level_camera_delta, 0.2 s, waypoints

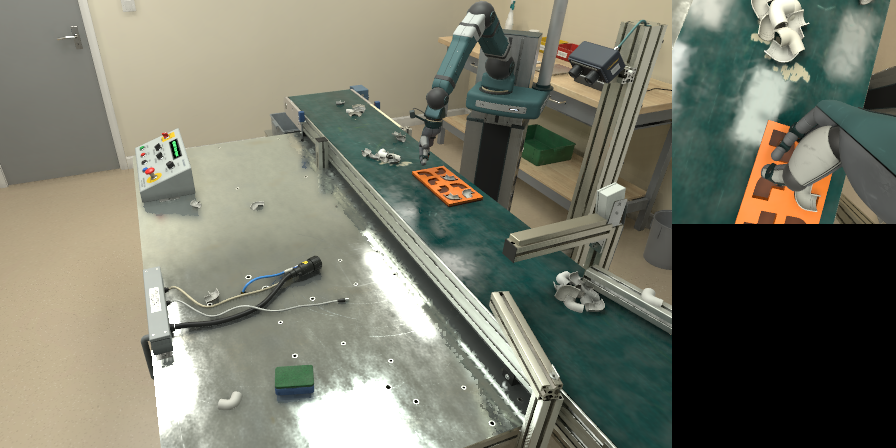R 321 814 1709, -9 73 -67, 0 67 74, 3, tips 19 24 124, 20 45 120, 5 40 64. Base. Camera 1774, 0 53 85, 100 0 0

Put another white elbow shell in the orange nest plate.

R431500594499533499499t501501500i500500500m500500500
